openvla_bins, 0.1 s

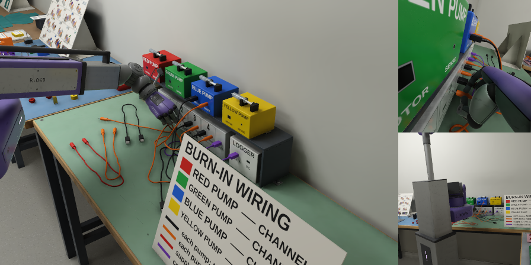R -71 -34 1388, 44 69 57, 53 31 -79, 0, tips 17 37 104, 20 57 103, 7 33 70, -8 29 64, -17 31 57. Base. Camera 1530, -1 -86 -51

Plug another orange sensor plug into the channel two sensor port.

129 128 128 128 128 127 0 129 131 126 129 125 126 128 128 128 128 128 128 128 128 129 128 128 128
